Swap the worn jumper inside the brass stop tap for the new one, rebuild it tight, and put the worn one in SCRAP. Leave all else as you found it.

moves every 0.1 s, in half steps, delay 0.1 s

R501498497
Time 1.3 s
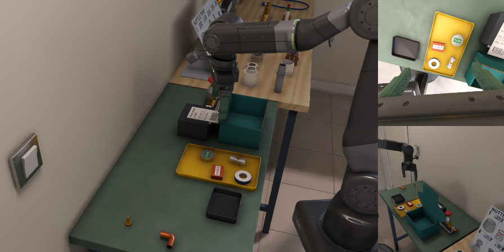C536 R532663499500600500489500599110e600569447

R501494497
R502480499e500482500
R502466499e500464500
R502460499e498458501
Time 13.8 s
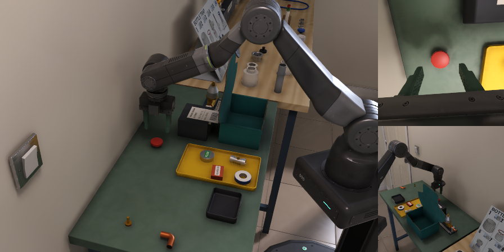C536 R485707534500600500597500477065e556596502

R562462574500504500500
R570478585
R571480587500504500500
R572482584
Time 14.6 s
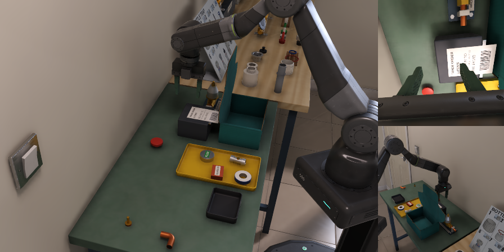C536 R512693568499600500596500472067e573585518

R570482585502504498500
R570482585
R568490583500502500500
R556522567500502500500
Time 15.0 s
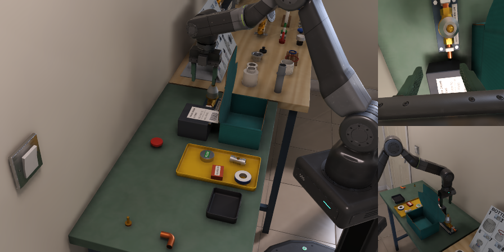C536 R527690586500600500595500470067e580584527

R541558548502502500500
R522578524502502500500
R508576507
R502560498
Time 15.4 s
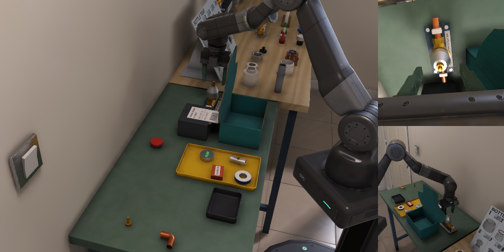C536 R536700598500600500595500469067e581588536

R499540496500500500460
R500520498500500500460
R502510498500500500460
R502502500500500500460
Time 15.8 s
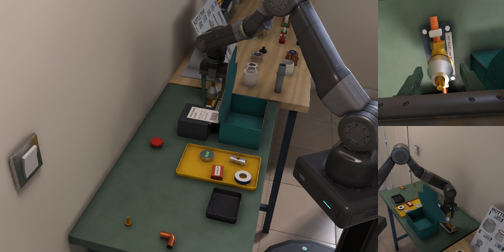C536 R536710598500600500595500468059e577593539

R502500498500500500490
R502500498500500500490
R502500498500500500490
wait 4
R502484498
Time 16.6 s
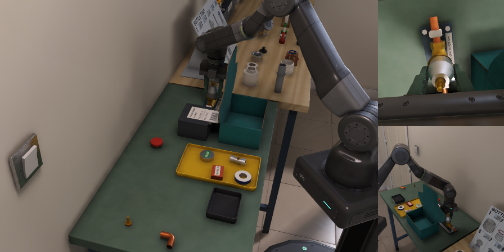C536 R536710598500600500595500468044e577593539

R502464498
R502432500
R497410497
R481408488500502500500
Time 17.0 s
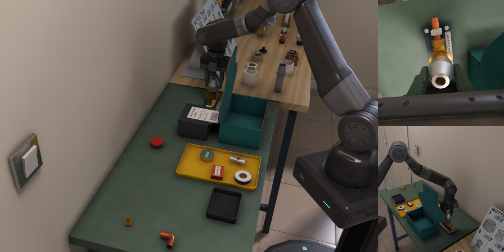C536 R536700598500600500595500468044e580590537

R458426477500506500500
R431472466500508500500
R413512458500510500500
R406532453500510500500
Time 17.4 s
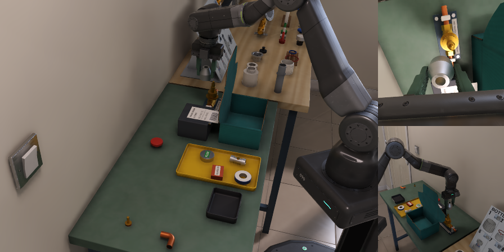C536 R525689592500600500593500464044e580586531

R405534451500510502500
R408534453500510502500
R410536455500510502500
R419552461500510500500
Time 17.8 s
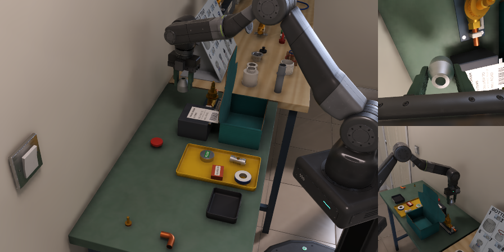C536 R504697582500600500590500457044e567595528

R435570467500508500500
R465586481500504502500
R490588492
R502570500
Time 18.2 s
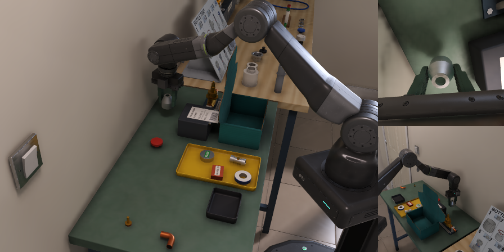C536 R492714577501600500588500453044e555607526

R504548499
R504530499
R504518499
hold
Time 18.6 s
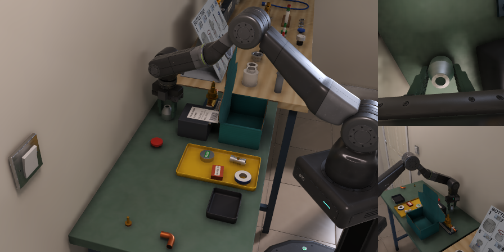C536 R492724577500600500588500453044e552613528

R502500500
hold
hold
R504500499500500500522
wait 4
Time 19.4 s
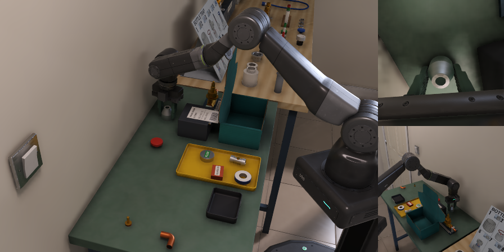C536 R492724577500600500588500453050e552614528

R502496498
hold
hold
R502498500
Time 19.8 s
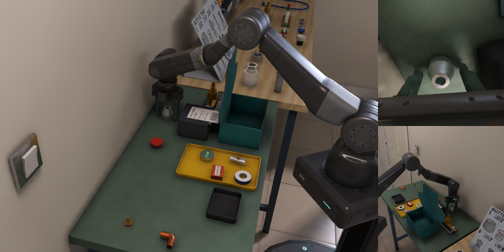C536 R492725577500600500588500453066e552614528

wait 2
R502484500
R502466500
R502438500
R506418499500502500490
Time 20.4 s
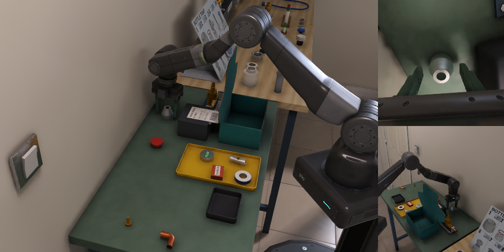C536 R492720577500600500588500453066e553612528

R515404505500512500500
R529406512500526500500
R555428525500552500500
R577452534500574500500
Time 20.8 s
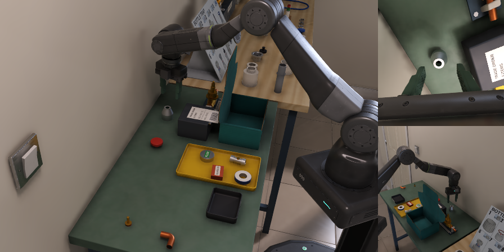C536 R496700579500600500580500440056e559602526

R587468540500584500500
R589472540500586500500
R589474540500586500500
R589474542500586500500
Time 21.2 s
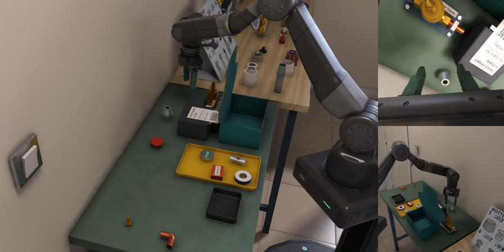C536 R514694588500600500529500404056e571592529

R589478542500586500500
R584490539500582498500
R563530527500562498500
R538570516500538500500
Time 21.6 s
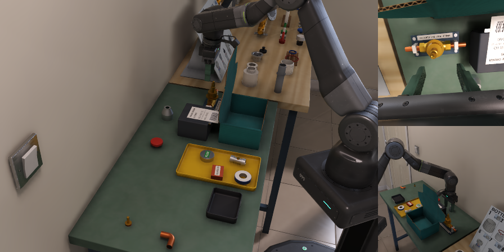C536 R533691596500600500468500405056e581586532

R518580506500516500500
R506570501
R502552498502500500500
R500536498502500500460
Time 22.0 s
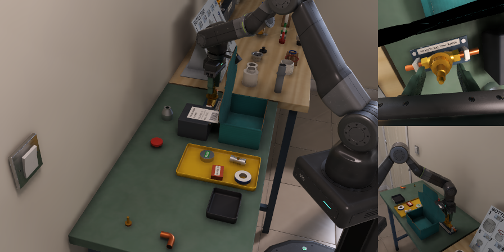C536 R536708598500600499457499409056e579591538

R500520498500500500460
R500508498500500500460
hold
R502500498
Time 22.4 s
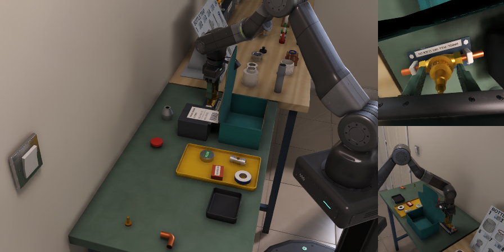C536 R536712598500600500457500410046e577594539

R502498498500500500464
hold
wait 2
R502498498500460500500
R502498498500420500500
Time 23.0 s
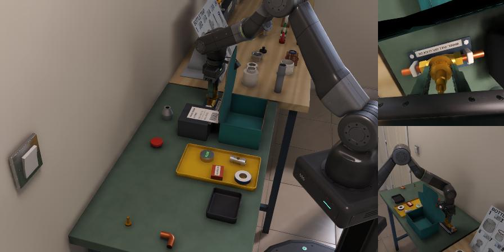C536 R536712598500600500460500408036e577594539

R502498498500404500500
R502498498500404500500
R502498498500404500500
R502498498500404500500
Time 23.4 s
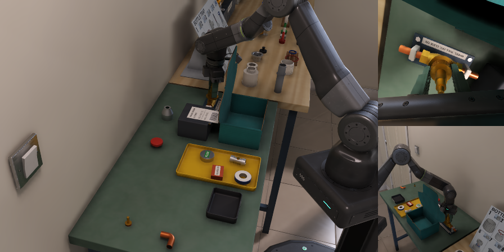C536 R536712598500600500529500404036e577594539

R502498498500406500500
R501498496500406500500
R501498496500406500500
R501498496500404500500
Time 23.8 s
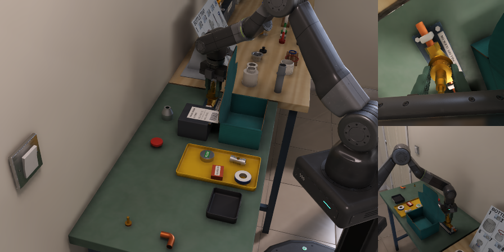C536 R536711598500600500585500447036e577593539

R502498498500404500500
R503498497500410500510
R503498497500438500500
R503498497500468500500
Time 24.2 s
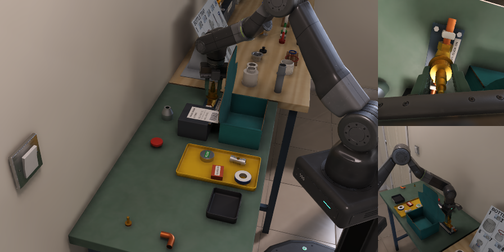C536 R536711598500600500599500511037e577593539

R502496498500488500500
hold
R500498500500500500500
hold
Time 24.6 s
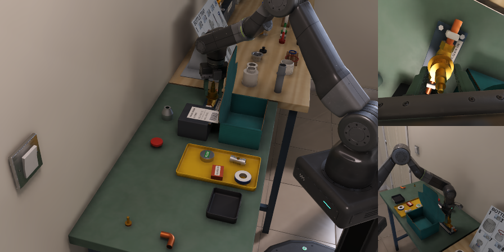C536 R536711598500600500598500520046e577593539

hold
hold
R502500498500540500500
R502500498500578500500
R502498498500592500500
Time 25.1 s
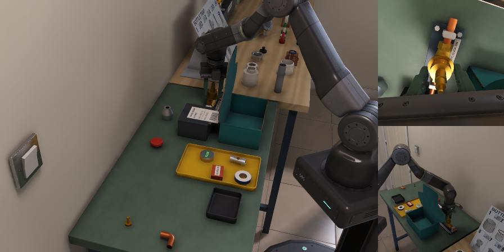C536 R536711598500600500600500500046e577593539

R502498498500594500500
R502498500500596500500
R502500500500596500500
R502500500500594500500
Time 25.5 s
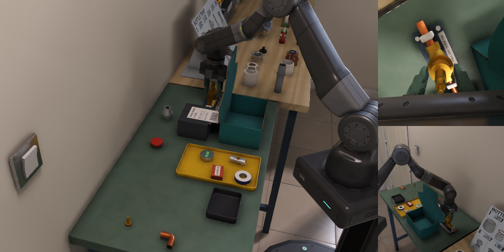C536 R536711598500600500576500435046e577594539

R502498498500594500500
R502498498502594500500
R502498498502594500500
R500498498500594502500
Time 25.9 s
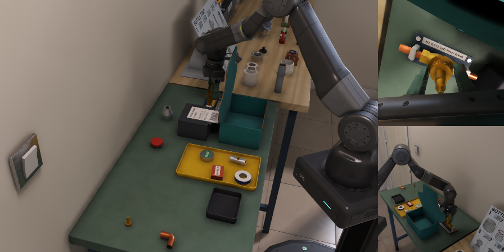C536 R536711598501600500515500401046e577594539

R502498500500590502460
R502500500500564500460
R502500498500534500460
hold
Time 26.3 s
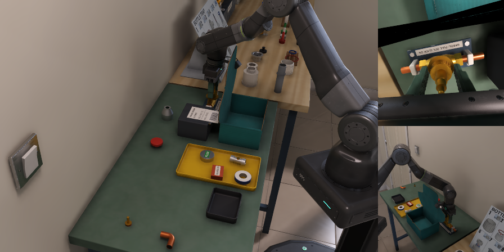C536 R536712598500600500460500408046e577594539

R502498498500502500460
hold
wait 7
R502498498500460500500
R502498498500420500500
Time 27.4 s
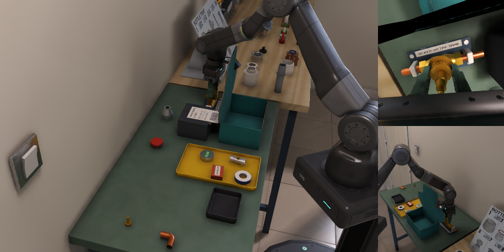C536 R536712598500600500461500408036e577594539

R501498496500406500500
R501498496500406500500
R501498496500406500500
R501498496500406500500
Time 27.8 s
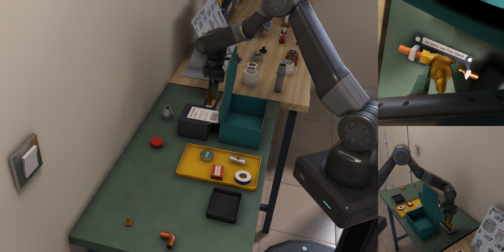C536 R536712598500600500529500404036e577593539

R501498496500406500500
R501498496500406500500
R501498496500404500500
R501498496500404500500
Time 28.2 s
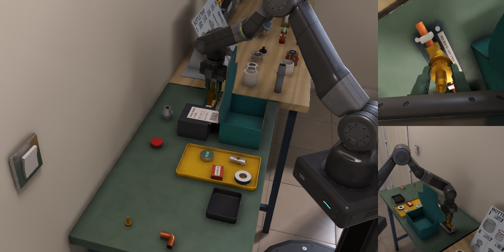C536 R536712598500600500585500447036e577594539

R501498496500406500500
R501498496500410500510
R501498496500436500500
R501498496500468500500
